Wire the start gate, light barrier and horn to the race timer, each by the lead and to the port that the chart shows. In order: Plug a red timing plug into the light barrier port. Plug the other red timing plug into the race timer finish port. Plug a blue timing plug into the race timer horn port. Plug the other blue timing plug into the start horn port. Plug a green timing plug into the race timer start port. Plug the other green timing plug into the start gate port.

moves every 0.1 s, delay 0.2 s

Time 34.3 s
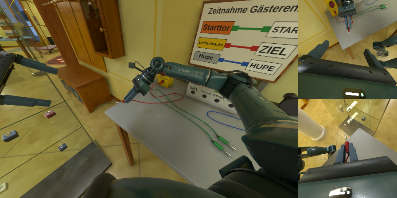C539 R473577342431566472471510595012e580548325 L429540314566560545526539411110e376562241

B496503457
B496503448
B495503440
B495504433
B494505427
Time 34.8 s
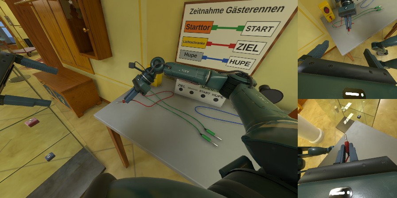C539 R473577342431566472471510595012e579548326 L429540314566560545526539411110e376562241

B494505422
B493505419
B493505418
B493505419
B494505421
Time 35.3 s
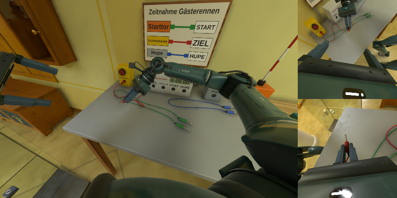C539 R473577342431566472471510595012e579548326 L429540314566560545526538411110e376562241

B494505424
B494505429
B495504435
B496503443
B496503452
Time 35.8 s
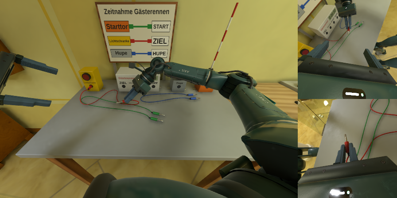C539 R473577342431566472471509595012e579548326 L429540314566560545526539411110e376562241

B497502462
B498501473
B499501484
hold
hold
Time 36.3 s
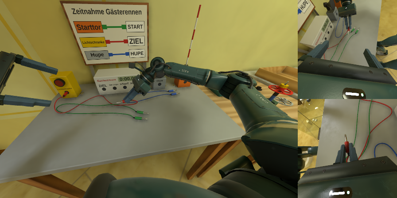C539 R473577342431566472471510595012e580548326 L429540314565560545526539411110e376562241

hold
hold
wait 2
R499500501500501500500
R495501502499505500500
R491501503498509499500
